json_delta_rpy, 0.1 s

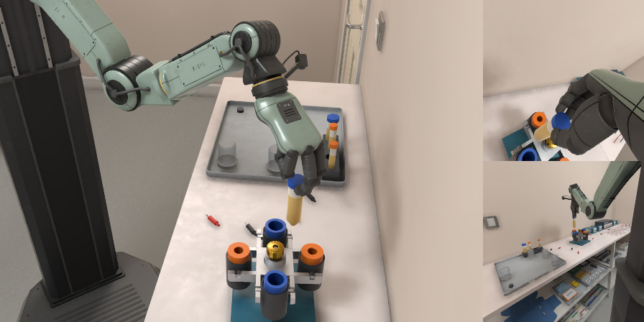R 718 278 282, 0 0 -100, 100 -4 0, 26, tips 20 34 148, 30 80 149, 8 80 149, -13 52 68. Base. Camera 1317 -233 883, -68 44 -58, 54 84 0

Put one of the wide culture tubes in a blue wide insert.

{"arm": {"position": {"x": 15.0, "y": -18.4, "z": -1.0}, "rotation": {"roll": 0.2, "pitch": 0.4, "yaw": -1.6}, "grip": 0.10}}
